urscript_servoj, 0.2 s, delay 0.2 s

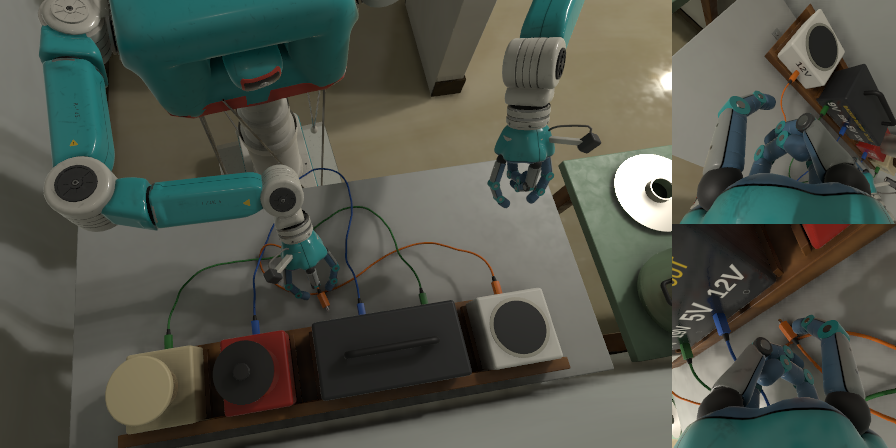R joints 93 25 -78 91 48 -78 -96, 571 17 49, 65 8 -76, -75 -9 -65, 0, tips 0 18 96, 21 0 123, 0 -16 69, -22 0 123. L joints 102 96 -86 117 -99 56 46, 538 377 188, 66 -6 -75, 75 -5 66, 0, tips 0 -17 96, 21 0 123, 0 16 69, -21 0 123. Torso joints 293. Base. Camera 724 9 840, -32 9 -94, 26 97 1
servoj([1.6186, 0.4348, -1.3614, 1.5933, 0.8360, -1.3569, -1.6697]) # right
rq_move(255) # right
set_thumb([0.000, 0.018, 0.096]) # right
set_index([0.021, 0.000, 0.123]) # right
set_middle([0.000, -0.016, 0.069]) # right
set_ring([-0.022, 0.000, 0.123]) # right
servoj([1.7867, 1.6786, -1.4969, 2.0365, -1.7237, 0.9722, 0.8033]) # left
rq_move(255) # left
set_thumb([0.000, -0.017, 0.096]) # left
set_index([0.021, 0.000, 0.123]) # left
set_middle([0.000, 0.016, 0.069]) # left
set_ring([-0.021, 0.000, 0.123]) # left
set_torso([0.293])
set_base([0.000, 0.000, 0.0000])

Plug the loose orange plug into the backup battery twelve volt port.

servoj([1.6007, 0.4783, -1.3704, 1.6889, 0.8139, -1.3434, -1.6687]) # right
set_thumb([0.000, 0.023, 0.085]) # right
set_middle([0.000, -0.017, 0.077]) # right
set_ring([-0.022, 0.000, 0.124]) # right
rq_move(254) # left
set_thumb([0.000, -0.023, 0.085]) # left
set_index([0.022, 0.000, 0.123]) # left
set_middle([0.000, 0.017, 0.077]) # left
set_base([0.000, 0.000, -0.0005])
